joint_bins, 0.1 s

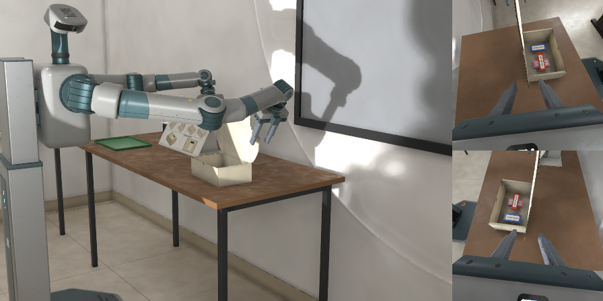R joints 78 27 -54 45 93 -96 -73, 789 -226 187, -4 54 -84, 100 1 -3, 60. L joints 84 25 -77 53 110 -81 -63, 784 129 185, -3 -54 -84, -100 -1 4, 60. Torso joints 662. Base. Camera -472 -2203 652, 48 85 -21, 87 -49 0

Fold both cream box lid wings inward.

128 128 127 128 128 128 128 120 128 129 128 129 128 129 129 119 128 128 128 128
